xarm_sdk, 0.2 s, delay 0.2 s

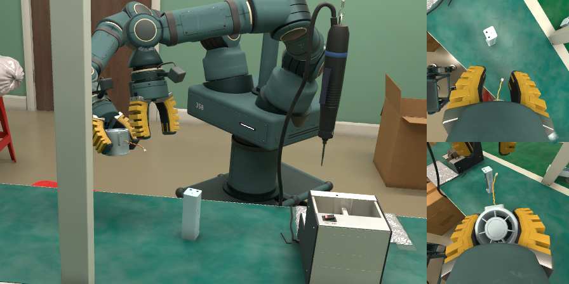R 698 200 137, 1 86 -51, 99 5 10, 51. L 684 309 202, 5 36 -93, 100 -8 3, 41. Camera 1327 1143 615, -64 -67 -38, -74 67 7
right.set_servo_cartesian([697.7, 200.0, 136.8, 169.3, -58.7, 101.9])
right.set_gripper_position(497)
left.set_servo_cartesian([683.8, 309.0, 201.6, 178.4, -21.1, 85.7])
left.set_gripper_position(404)

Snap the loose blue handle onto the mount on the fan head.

right.set_servo_cartesian([708.0, 173.2, 135.8, 150.5, -58.8, 119.8])
right.set_gripper_position(397)
left.set_servo_cartesian([675.8, 334.4, 189.6, 176.0, -27.6, 72.1])
left.set_gripper_position(484)
